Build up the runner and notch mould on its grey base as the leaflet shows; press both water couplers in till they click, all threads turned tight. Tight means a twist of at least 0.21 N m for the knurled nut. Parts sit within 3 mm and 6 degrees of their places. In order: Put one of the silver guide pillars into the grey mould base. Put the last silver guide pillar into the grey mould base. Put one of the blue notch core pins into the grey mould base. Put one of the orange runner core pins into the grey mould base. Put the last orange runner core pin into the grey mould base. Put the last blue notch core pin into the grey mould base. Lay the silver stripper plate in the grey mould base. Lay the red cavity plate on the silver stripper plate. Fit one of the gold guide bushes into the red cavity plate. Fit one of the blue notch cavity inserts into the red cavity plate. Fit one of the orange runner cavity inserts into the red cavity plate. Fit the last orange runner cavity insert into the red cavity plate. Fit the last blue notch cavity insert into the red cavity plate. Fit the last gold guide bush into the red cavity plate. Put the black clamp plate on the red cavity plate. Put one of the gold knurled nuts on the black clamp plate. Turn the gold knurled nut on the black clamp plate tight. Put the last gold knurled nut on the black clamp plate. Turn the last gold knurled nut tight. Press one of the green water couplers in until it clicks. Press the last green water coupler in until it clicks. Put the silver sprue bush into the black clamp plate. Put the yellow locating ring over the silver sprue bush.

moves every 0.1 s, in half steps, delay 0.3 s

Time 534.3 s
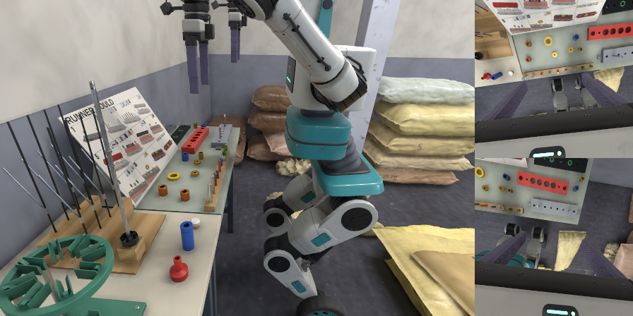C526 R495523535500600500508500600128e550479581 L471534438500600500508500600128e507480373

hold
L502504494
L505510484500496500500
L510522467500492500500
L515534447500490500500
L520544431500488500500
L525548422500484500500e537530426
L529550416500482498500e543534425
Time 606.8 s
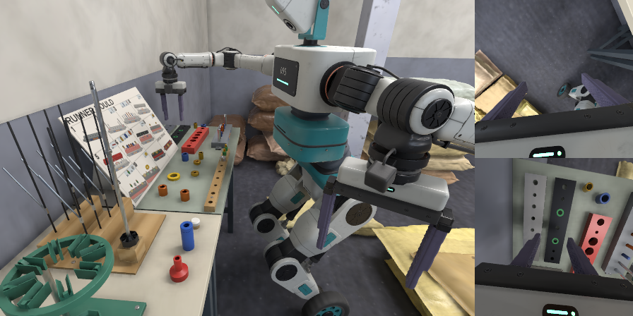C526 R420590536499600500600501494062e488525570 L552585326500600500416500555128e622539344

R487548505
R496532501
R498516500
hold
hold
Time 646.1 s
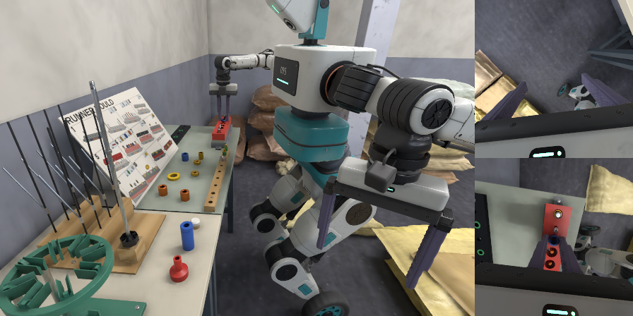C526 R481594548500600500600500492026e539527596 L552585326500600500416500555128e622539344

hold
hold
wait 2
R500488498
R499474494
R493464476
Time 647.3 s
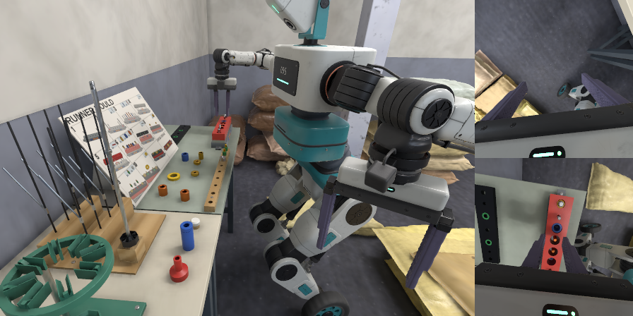C526 R479585541499600500600501492039e533526595 L552585326500600500416500555128e622539344

R470498395494500501500
R470498395494500501500
R468500395494500501500
R468500395e421492429 Le500498500
R470502395493500503500
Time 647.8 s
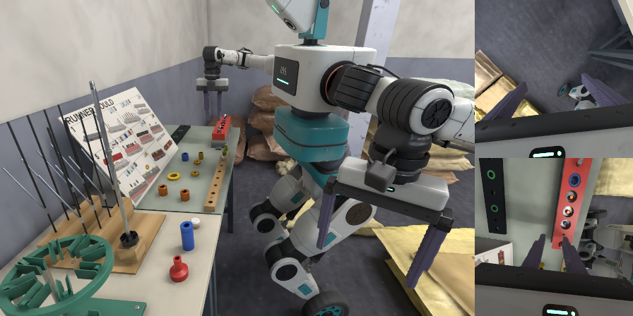C526 R471583512500600495600500492039e505525585 L552585326500600500416500555128e622539344

R469502397493500503500
R467502397494500501500
R468502395494500501500
R470504395493500503500
R470504395493500503500
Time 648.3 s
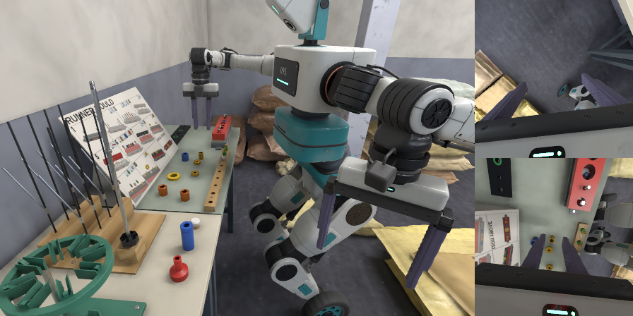C526 R462583483500600491600500492039e483524564 L552585326500600500416500555128e622539344

R467506397493500503500
R467506397e477498411
R467506397493500503500e483496408 Le498504500
R467506397493500503500
R467510397493500503500
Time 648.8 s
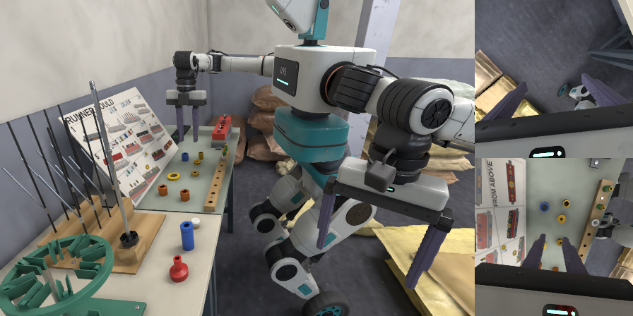C526 R454585454499599486600499492039e471526539 L552585326500600500416500555128e622539344

R467512397493500503500
R467520400
R469530409495500503500
R476544431
R483552457495500503500
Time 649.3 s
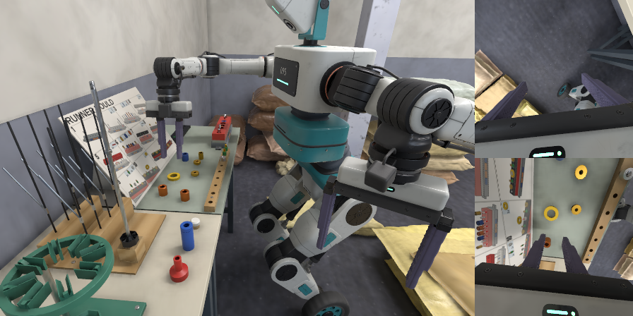C526 R446587424499598482600499492039e469526511 L552585326500600500416500555128e622539344

R488544479
R493530496
R498516502
hold
hold
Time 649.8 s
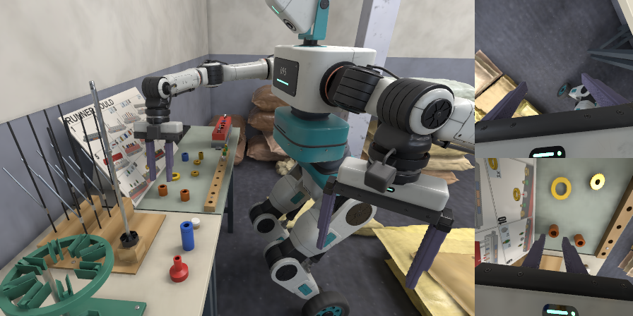C526 R441599411499598479600500492039e473532493 L552585326500600500416500555128e622539344

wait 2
R500506500
R500512500
R500518500
R500522500
R500520500
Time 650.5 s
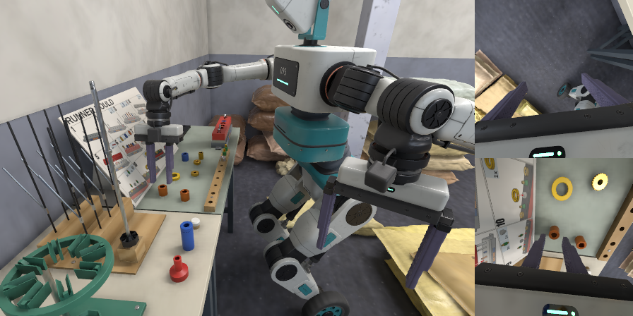C526 R441600411498598479600500492039e472533494 L552585326500600500416500555128e622539344

R498512498
R498504498
R500502500
hold
hold
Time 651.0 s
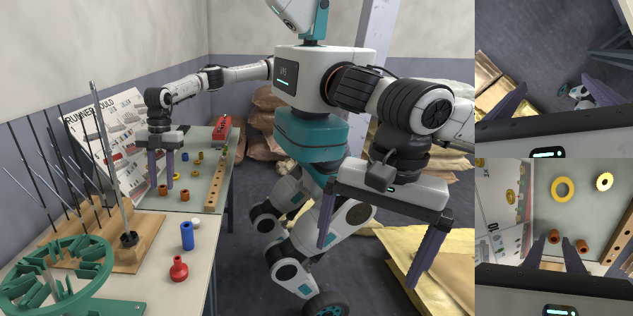C526 R441605411498598479600500492039e473535493 L552585326500600500416500555128e622539344

R500500500500498498461
hold
R500500500500500500500
hold
hold
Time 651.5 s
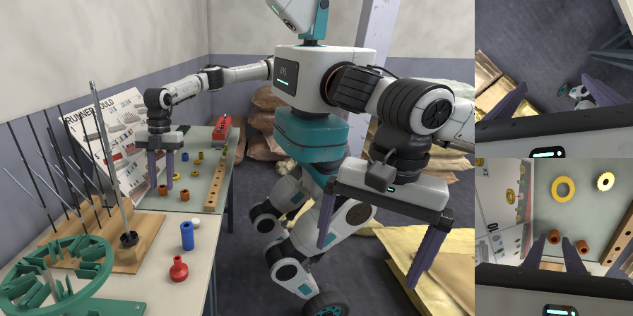C526 R441605411499598479600500493039e473536493 L552585326500600500416500555128e622539344

hold
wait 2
R500486500
R502470502
R506450511
R510438527
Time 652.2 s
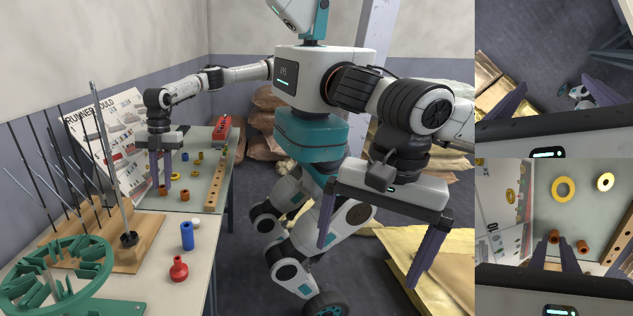C526 R441605411499598479600500493026e473536493 L552585326500600500416500555128e622539344

R515436552
R522446575
R528460588
R530472597
R531480601
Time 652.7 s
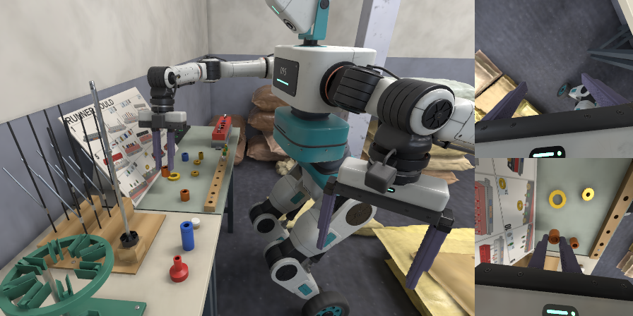C526 R444590419498598479600501492026e470529502 L552585326500600500416500555128e622539344

R533486603
R533488603
R533488601
R533488601
R531490603
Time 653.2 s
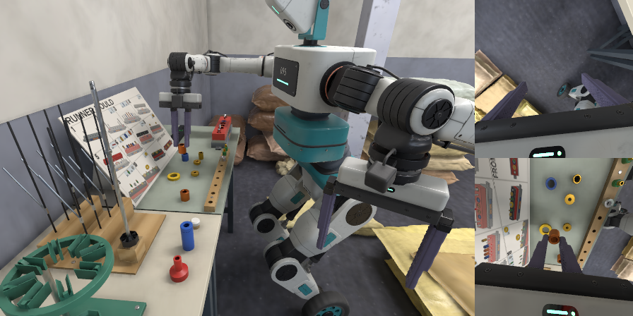C526 R452584446498598479600501492026e469526531 L552585326500600500416500555128e622539344

R531490603
R533490601
R533492601
R533492603
R533492603
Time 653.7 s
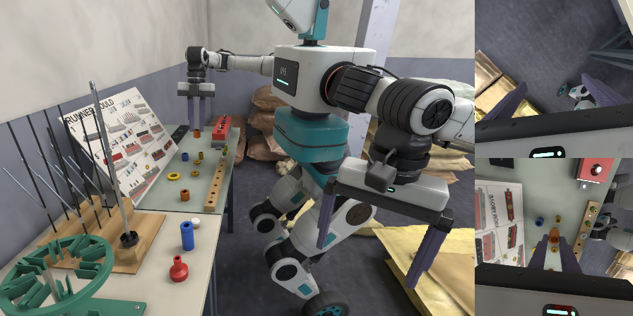C526 R460580475498598479600501492026e479526558 L552585326500600500416500555128e622539344

R531494603
R531494603
R533494603
R533496601
R531500601
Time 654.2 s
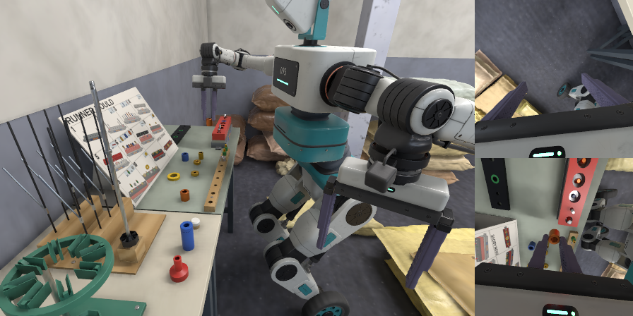C526 R469578503498598479600501492026e500526582 L552585326500600500416500555128e622539344

R529508599
R527516590
R520528566e569502511
R513538542e544504506
R505536522e522504503
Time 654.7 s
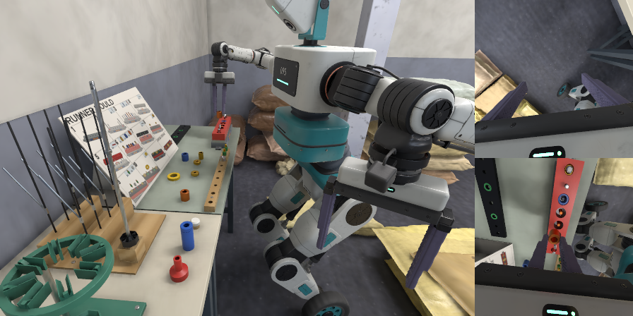C526 R478579531498598479600500493026e531526595 L552585326500600500416500555128e622539344

R503526507
R500514500
hold
R500500500
hold
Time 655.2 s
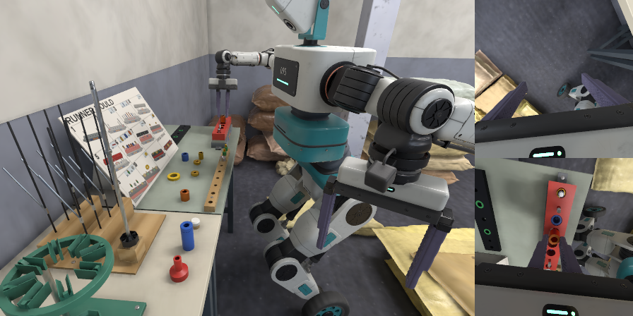C526 R480587539499598479600500493026e542526596 L552585326500600500416500555128e622539344

hold
R500500500
R500504500
R500512500
R500516500
R500510502
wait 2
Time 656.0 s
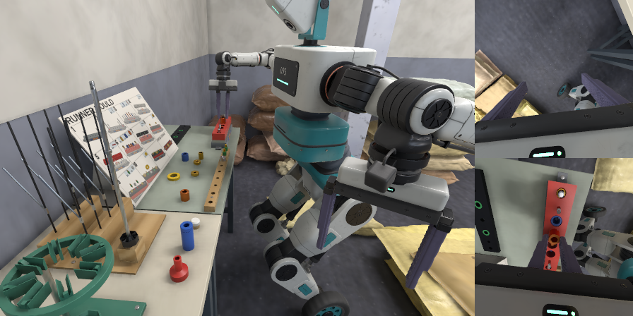C526 R480589539499598479600500493026e543526596 L552585326500600500416500555128e622539344

R500506500
R500512500
R500514500
R500512502
hold
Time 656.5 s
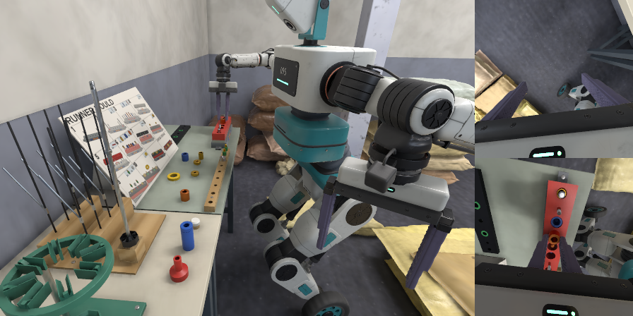C526 R480591539498598479600500492026e543526596 L552585326500600500416500555128e622539344

hold
hold
R500500500500502500513
hold
hold
hold
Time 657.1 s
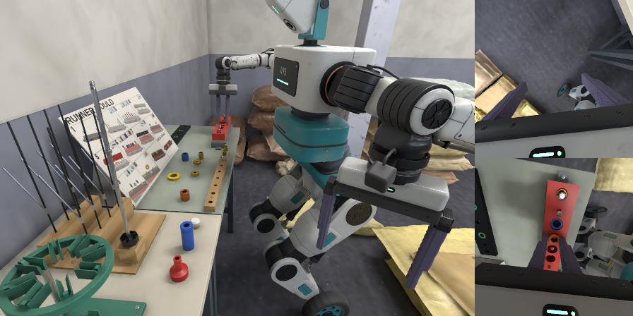C526 R480593539498598479600500492026e543526596 L552585326500600500416500555128e622539344

hold
hold
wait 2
R500488500
R499476494
R497466477
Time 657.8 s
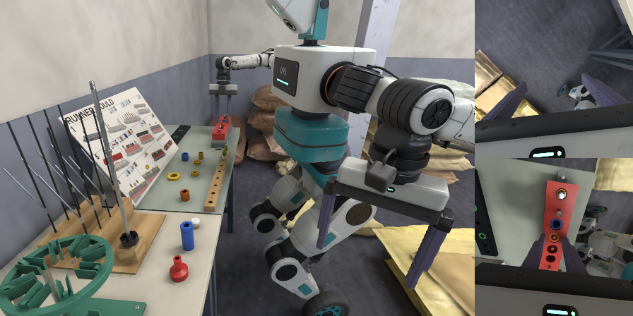C526 R480593539498598479600500492039e543526596 L552585326500600500416500555128e622539344

R493462456
R489468430
R485480409
R484488398
R484494398
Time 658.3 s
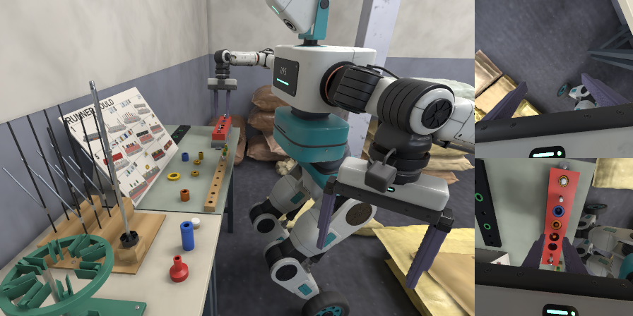C526 R479585532498598479600500492039e538526596 L552585326500600500416500555128e622539344

R484498398
R484500396e394498444
R484500396e398496433
R484500398e408496426
R484502398e418496416
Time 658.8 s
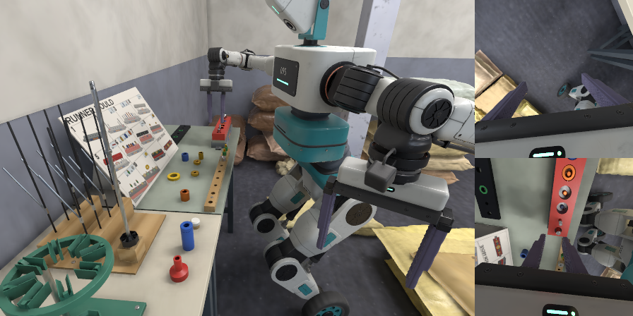C526 R475583503499598480600500492039e509527587 L552585326500600500416500555128e622539344

R484502396
R484502396
R484502398
R484504398
R484504398
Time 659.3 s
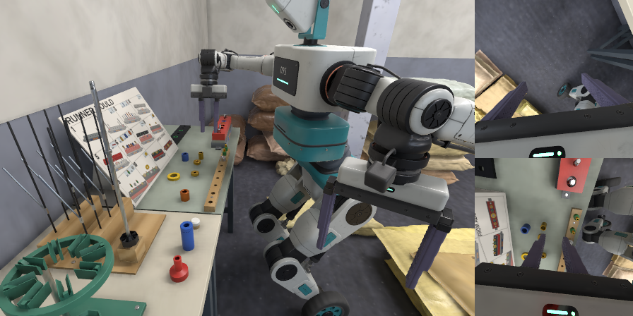C526 R470583475499598480600499492039e483526565 L552585326500600500416500555128e622539344

R484506398e470494405
R484506398
R482506398
R482506398
R482510398
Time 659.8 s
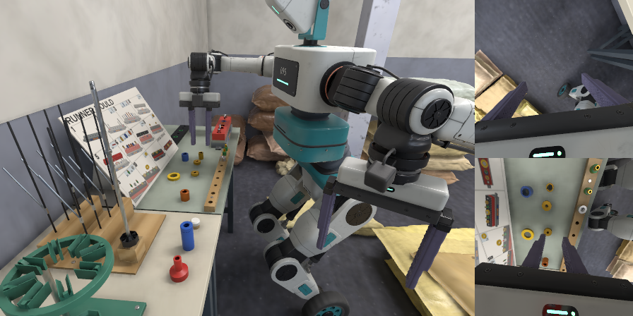C526 R466585446499598480600499492039e470526537 L552585326500600499416500555128e622539344

R481514400
R482522404500500502500
R484532415
R488544436
R490550461
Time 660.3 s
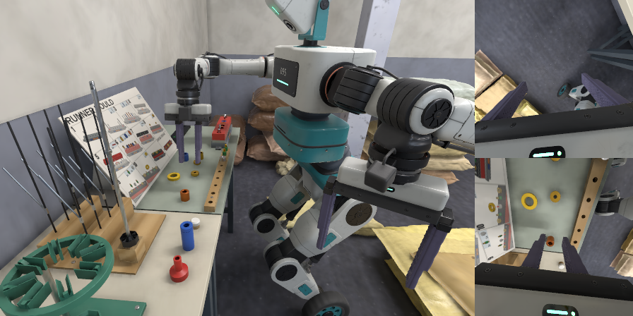C526 R462588417499598480600499492039e469526509 L552585326500600500416500555128e622540344

R494542482
R497530495
R498514500
R498506502
hold
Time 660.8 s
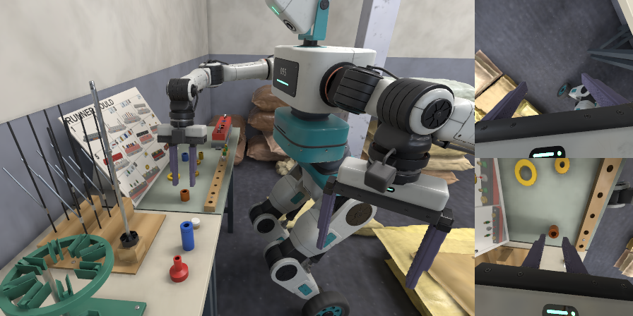C526 R460599405499598480600500492039e473531492 L552585326500600500416500555128e622540344

hold
R500504500
R500512500
R500518498500498500500
R500520498
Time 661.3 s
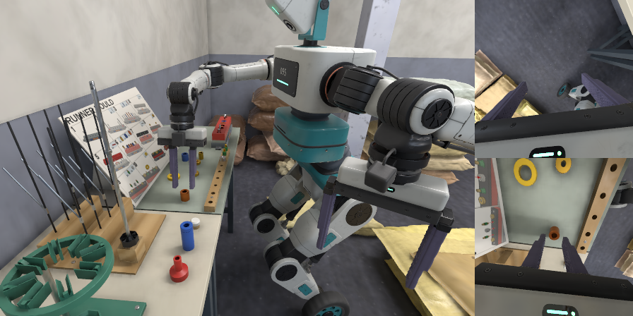C526 R459600405498598480600500492039e473533493 L552585326500600500416500555128e622540344

R500516500
R500512500
hold
hold
hold
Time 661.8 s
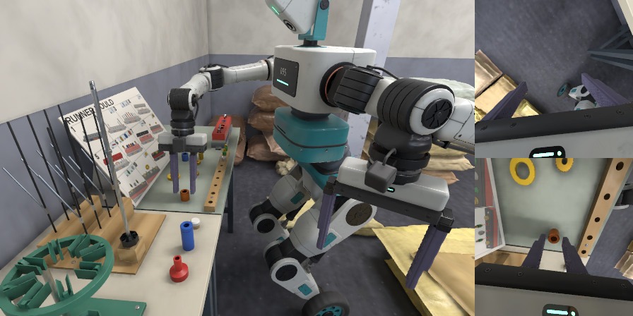C526 R460605405499598480600500493039e473535492 L552585326500600500416500555128e622540344

R500500502500500500461
hold
R500500500
hold
hold
hold
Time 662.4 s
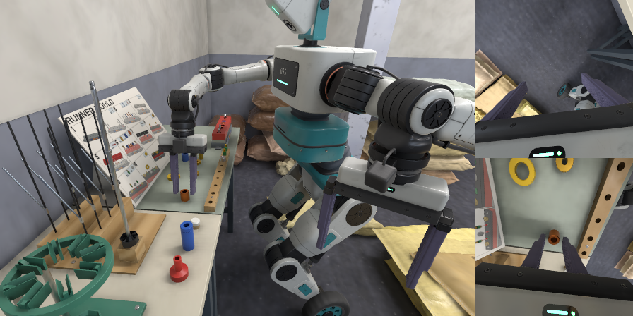C526 R460605405498598480600500493035e473535493 L552585326500600500416500555128e622540344

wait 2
R500488500
R500474502
R500452510
R503438523
R508436547
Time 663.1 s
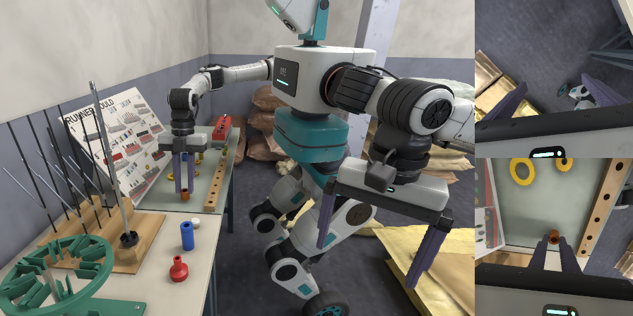C526 R460603405498598480600500493026e473535492 L552585326500600500416500555128e622540344

R512446568
R514458585
R516470596
R517480600
R516484602
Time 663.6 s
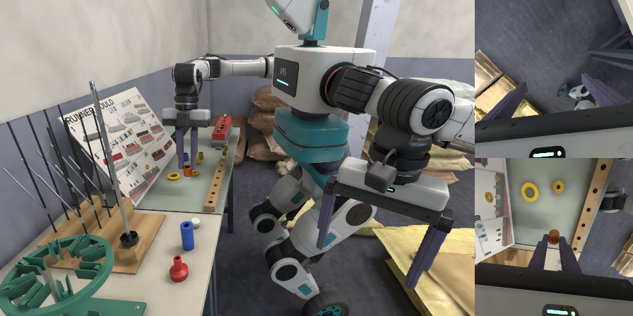C526 R461588417498598479600501493026e470527503 L552585326500600500416500555128e622540344

R516486602
R516488602
R516488602
R516488602
R516490602
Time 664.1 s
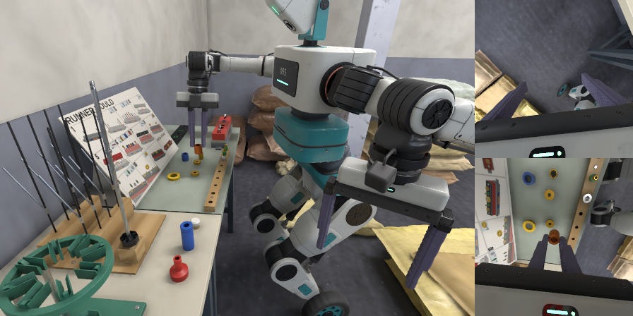C526 R466583445498598479600501493026e469525531 L552585326500600500416500555128e622540344

R518490602
R518490602e557494594
R516492602
R516492602
R516492602
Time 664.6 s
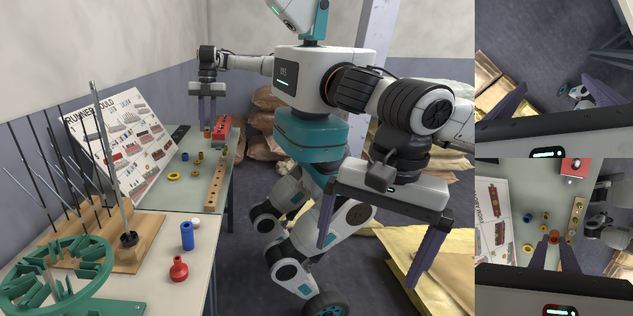C526 R470580473498598479600501493026e479525558 L552585326500600500416500555128e622540344

R516494602
R516496602
R516496602
R517498600
R516508596
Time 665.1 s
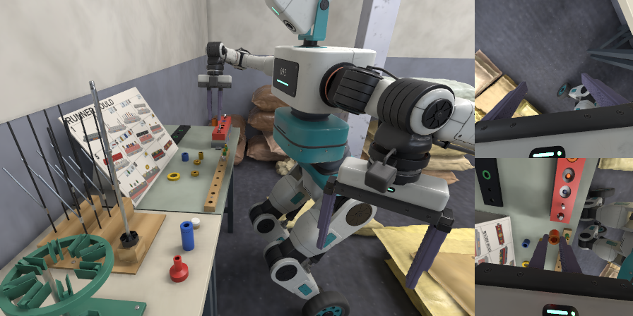C526 R475577501498598479600501493026e501526582 L552585326500600500416500555128e622540344

R514518587
R511530564
R506538538
R502536517
R501526506
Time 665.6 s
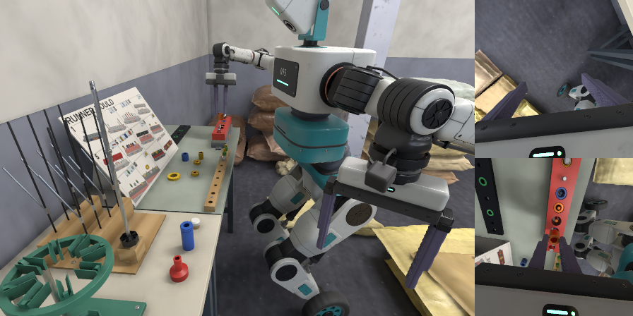C526 R479580526498598479600500493026e529526594 L552585326500600500416500555128e622540344

R500512500
hold
R500500500
hold
hold
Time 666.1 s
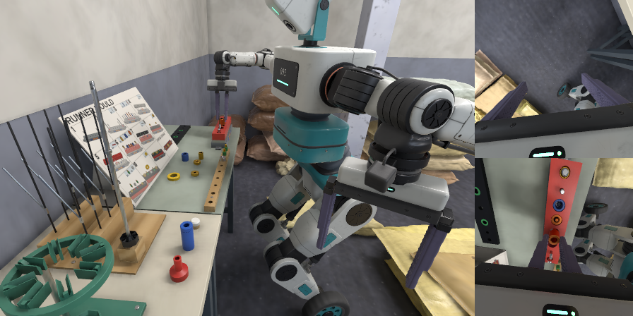C526 R480587530498598480600500493026e535526595 L552585326500600500416500555128e622540344

R500502500
R500504500
R500512500
R500516500
R500510500
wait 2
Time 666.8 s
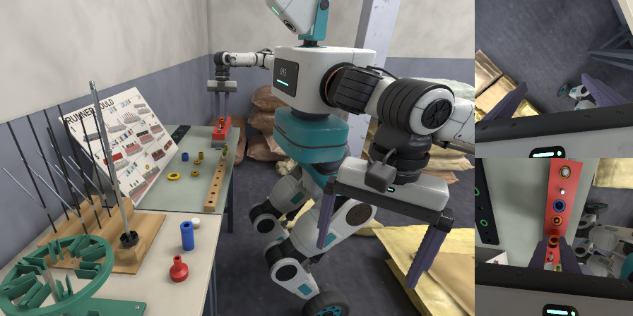C526 R480589530498598480600500493026e535526595 L552585326500600500416500555128e622540344

R500506500
R500514500
R500516500
R500512500
hold
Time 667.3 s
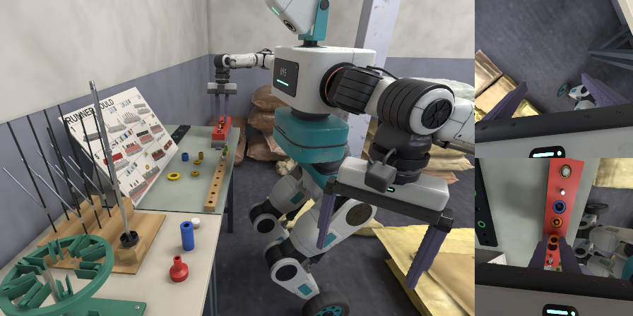C526 R480591530498598480600500493026e535526595 L552585326500600500416500555128e622540344

R500502500500502500500
R500500500
hold
R500498500500500500513
hold
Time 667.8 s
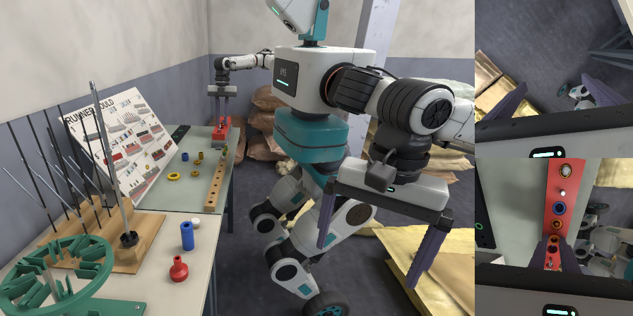C526 R480593530498598480600500492026e535526595 L552585326500600500416500555128e622540344

R500500500
hold
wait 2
R500488500
R498476498
R493464486
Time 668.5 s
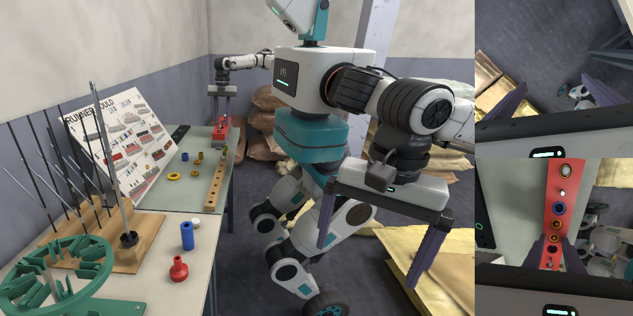C526 R480593530498598480600500492039e535526595 L552585326500600500416500555128e622540344

R484458472502500498500
R473468453506500499500
R461480434508500500500e394500469
R456490421508500500500e381496453 Le502492500
R451500414506500499500
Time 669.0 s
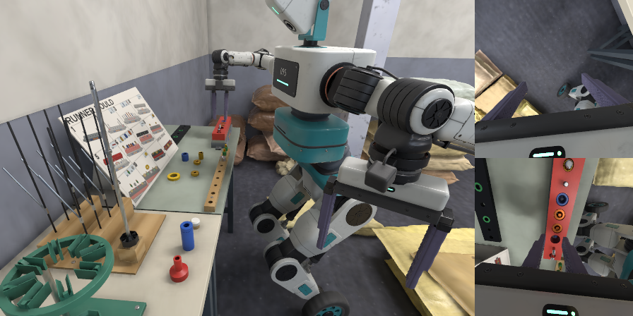C526 R477585526499598481600500492039e530527595 L552585326500600500416500555128e622540344

R451502414508500500500
R451504414508500500500
R451508414506500501500
R451510414506500501500
R451512414508500500500
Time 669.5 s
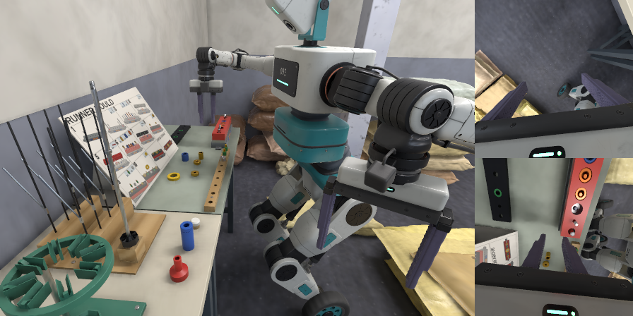C526 R464583503500599489600499492039e499526580 L552585326500600500416500555128e623539344

R451518415508498500500
R457528427506498501500
R466536441503500503500
R476548460503500503500
R485556476
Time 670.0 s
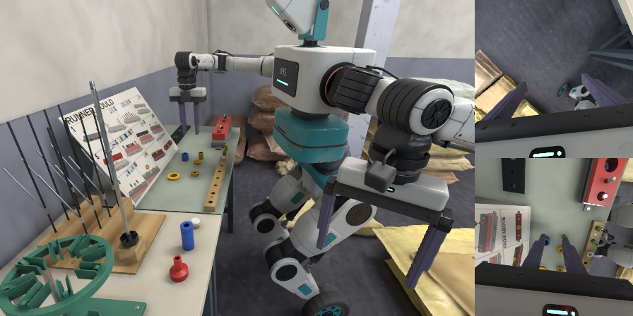C526 R451587479501600497600499492039e477527554 L552585326500600500416500555128e622539344

R494548490500500500500
R498530500
hold
R500504500
R500500500
